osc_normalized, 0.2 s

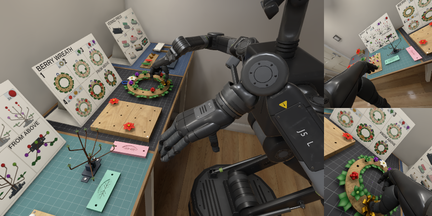R 451 -349 59, 1 0 -100, 95 -31 1, 38, tips 14 10 124, 15 83 125, 7 43 74, -10 41 66, -22 39 59. L 399 339 272, 0 0 -100, -100 0 0, 96, tips 15 12 123, 21 -106 124, 4 -106 125, -13 -107 122, -28 -104 102. Base. Camera 480 663 633, -4 -80 -61, -100 4 2

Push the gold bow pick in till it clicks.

[-0.009, 0.001, -0.037, -0.003, -0.002, 0.000, 0.21, 0.000, 0.000, 0.000, 0.000, 0.000, 0.000, 0.000, 0.000, 0.000, 0.000, 0.000, 0.000, 0.000, 0.000, 0.000, -0.006, 0.004, 0.001, 0.000, 0.000, 0.000, -1.00, 0.000, 0.000, 0.000, 0.000, 0.000, 0.000, 0.000, 0.000, 0.000, 0.000, 0.000, 0.000, 0.000, 0.000, 0.000, 0.000, 0.000, 0.000]
